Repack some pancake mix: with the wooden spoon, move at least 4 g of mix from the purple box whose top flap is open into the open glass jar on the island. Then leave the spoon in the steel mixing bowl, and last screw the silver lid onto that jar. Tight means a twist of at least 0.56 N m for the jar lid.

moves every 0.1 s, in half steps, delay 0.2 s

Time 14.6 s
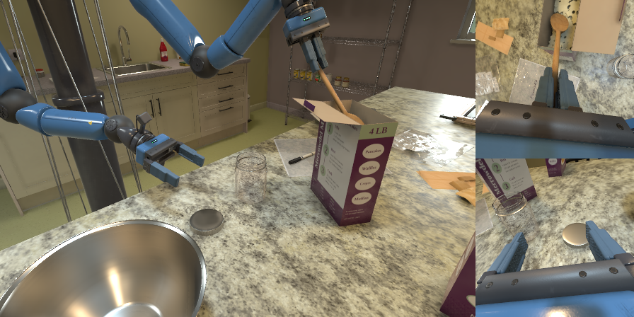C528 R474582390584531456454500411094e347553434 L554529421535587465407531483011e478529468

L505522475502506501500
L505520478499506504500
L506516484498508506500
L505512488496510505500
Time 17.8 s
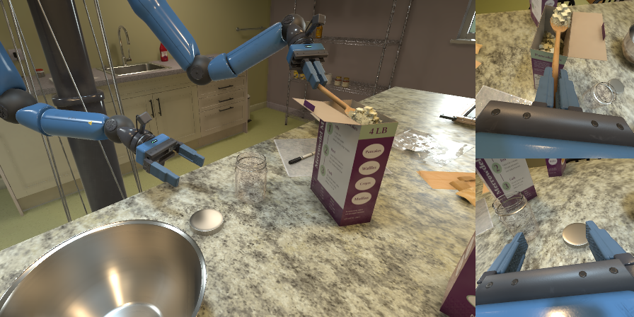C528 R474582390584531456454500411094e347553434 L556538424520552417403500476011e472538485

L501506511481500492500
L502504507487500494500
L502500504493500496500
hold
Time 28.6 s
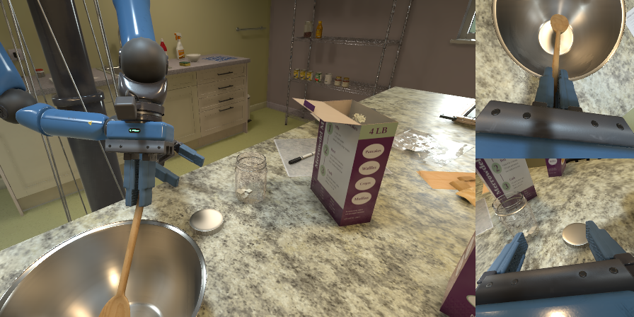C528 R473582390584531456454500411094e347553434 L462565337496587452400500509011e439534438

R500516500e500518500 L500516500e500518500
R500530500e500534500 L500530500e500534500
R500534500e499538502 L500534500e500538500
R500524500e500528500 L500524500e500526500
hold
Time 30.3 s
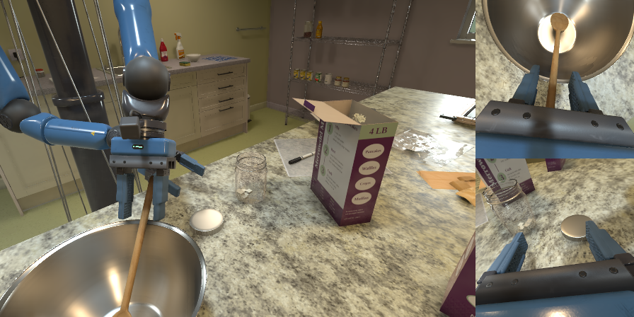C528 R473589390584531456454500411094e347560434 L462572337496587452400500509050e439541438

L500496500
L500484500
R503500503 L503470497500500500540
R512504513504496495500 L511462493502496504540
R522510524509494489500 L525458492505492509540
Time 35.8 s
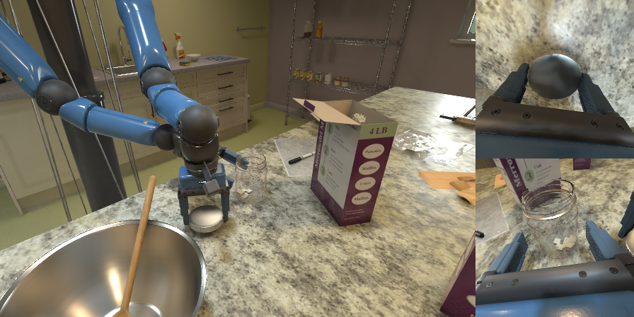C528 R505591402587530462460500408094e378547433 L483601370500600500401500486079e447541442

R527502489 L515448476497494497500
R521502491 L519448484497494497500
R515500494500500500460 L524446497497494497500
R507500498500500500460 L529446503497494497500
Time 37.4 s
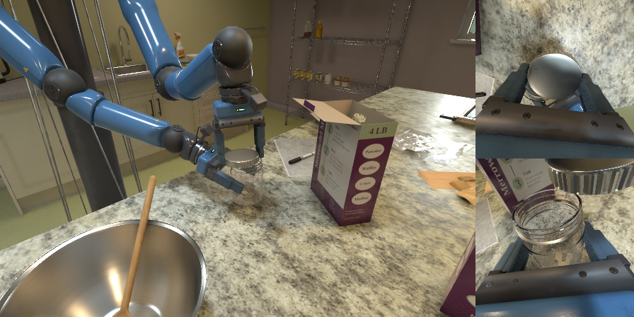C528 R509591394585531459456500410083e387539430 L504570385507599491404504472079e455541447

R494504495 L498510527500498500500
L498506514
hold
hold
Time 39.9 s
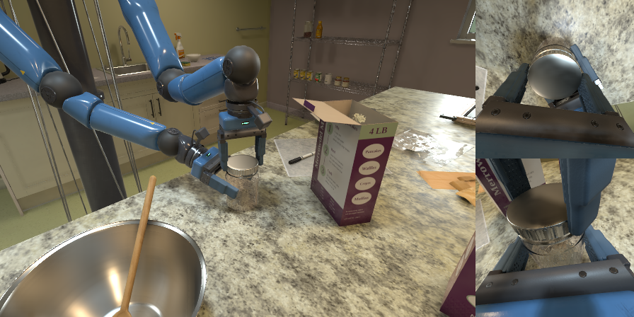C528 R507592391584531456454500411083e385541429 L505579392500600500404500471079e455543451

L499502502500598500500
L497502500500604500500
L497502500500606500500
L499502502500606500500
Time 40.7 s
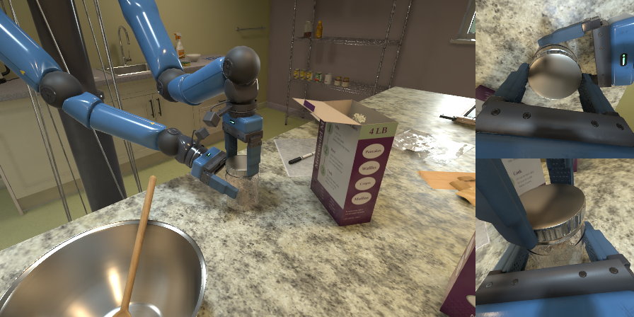C528 R507592391584531457454500411083e385541429 L504579392500600500453500588079e455543451

L497502500500606500500
L497502500500606500500
L499502502500606500500
L499502502500606500500
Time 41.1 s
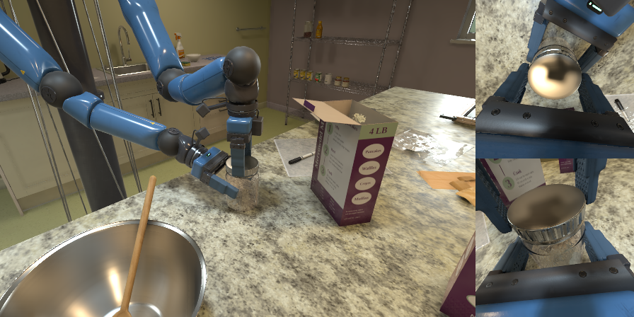C528 R507592391584531456454500411083e385540429 L505579392500600500531500595079e456543451

L499502502500606500500
L497502500500606500500
L497502500500606500500
L497502500500606500500
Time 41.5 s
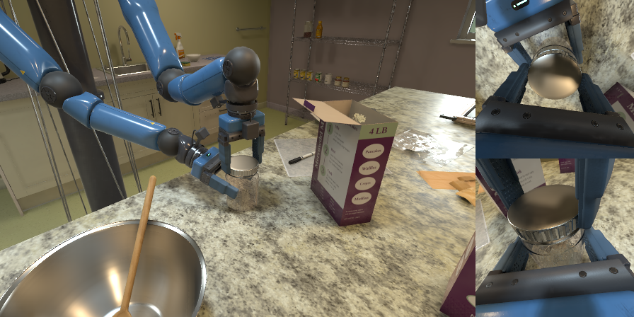C528 R507592391584531457454500411083e385541429 L505579392500600500590500543079e455543451

L497502500500606500500
L499502502500604500500
L499502502500606500500
L499502502500606500500
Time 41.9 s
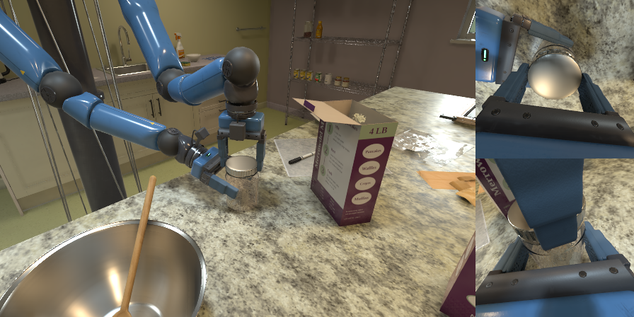C528 R507592391584531456454500411083e385541429 L504579392500600500593500464079e455543451

L497502500500602500500
L497502500500584500500
L497502500500564500500
L499502502500538500500
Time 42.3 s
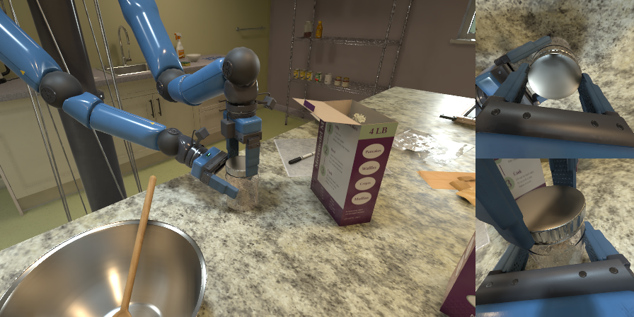C528 R507592391584531456454500411083e385541429 L505579392500600500540500409079e455543451

hold
hold
R503498503 L500502500
hold
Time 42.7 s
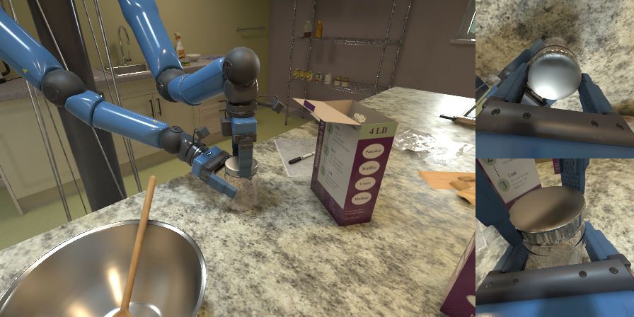C528 R506592391582532452449500414084e386540430 L504579392500600500517500401079e455543451

hold
L499502502500512500515
hold
hold
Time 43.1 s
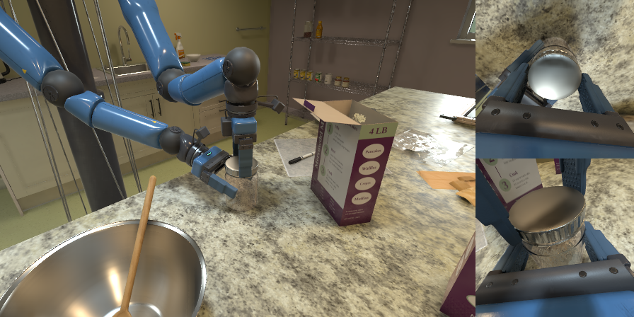C528 R506592391583531453451500413083e386540430 L504579392500600500516500401079e455543451

hold
R498500499500500500511
hold
hold
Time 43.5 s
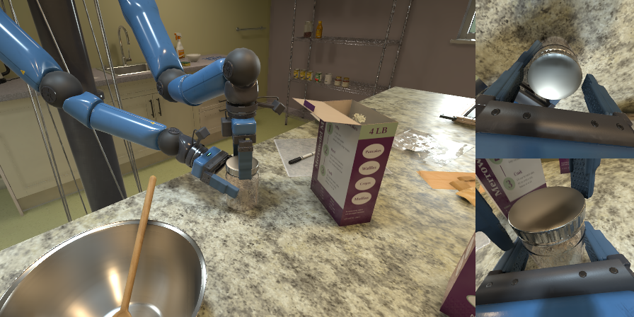C528 R507592391585531457455500411083e385540429 L504580392500600500512500401094e455543451

hold
hold
hold
hold
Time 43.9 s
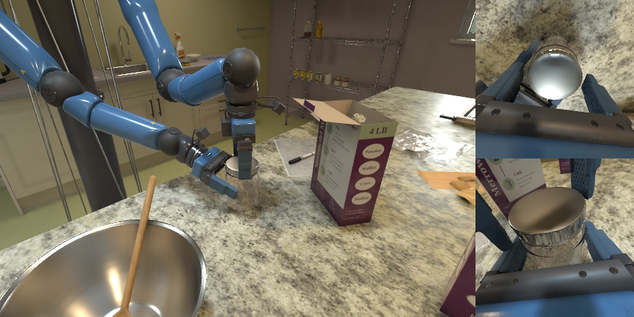C528 R507592391584531457454500411094e386540429 L504580392500600500511500401094e455543451

hold
L500496500
L500488497495500496500
R496500502 L500476494492500494500
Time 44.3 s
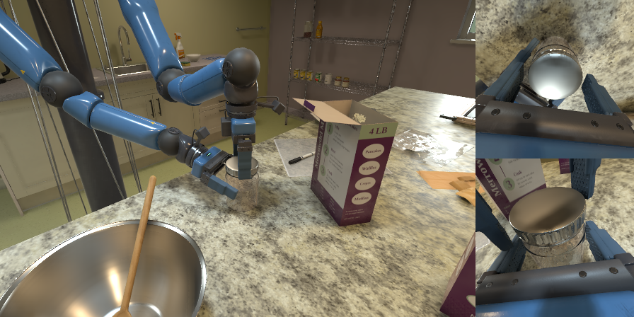C528 R507592391584531456454500411094e385540429 L504580392500600500511500401094e455543451

R485500508 L496462489489500491500
R473500514 L493452484488500490500
R459500518 L490448478486500488500
R448498522 L489450475486500488500
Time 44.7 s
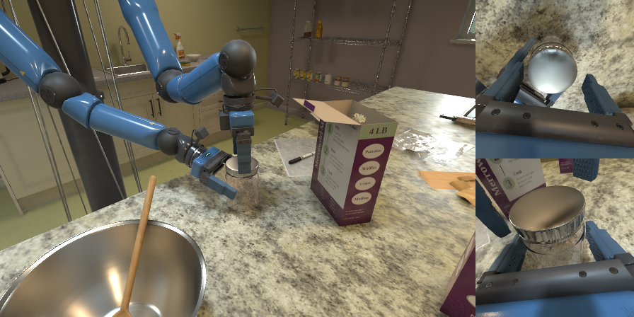C528 R506592391584531456454500411094e383542430 L504575391504600494511494401094e454544452

R442498522 L491458477489500491500
R442498519 L493468481492500494500
R450498516
R464500509 L498496499
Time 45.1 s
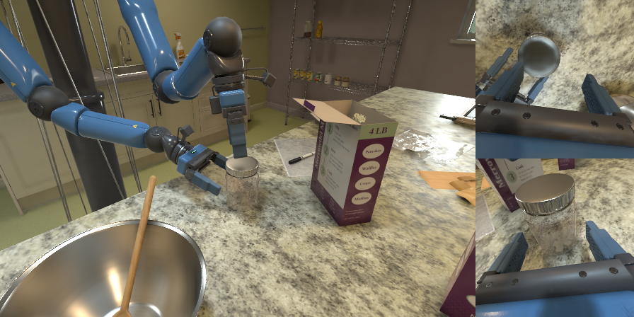C528 R495592396584531457454500411094e369552433 L502564385512598485510484402094e453544451

R483500504
R496500502
hold
hold
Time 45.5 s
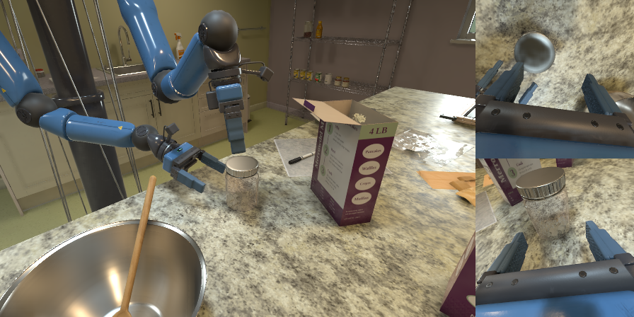C528 R487592398584531457454500411094e360556435 L501562384514598483510482402094e452544450

L500500500
hold
hold
hold
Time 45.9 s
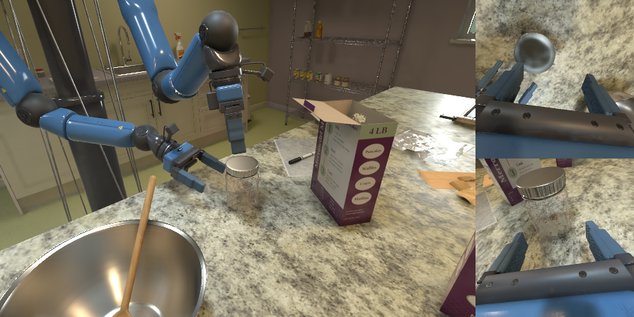C528 R487592398584531456454500411094e360556435 L502562384514598483510482402094e452544450

hold
hold
hold
hold
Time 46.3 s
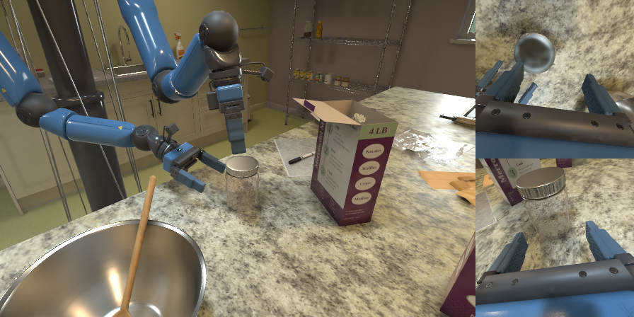C528 R487592398584531456454500411094e360556435 L502562384514598483510482402094e452544450

done
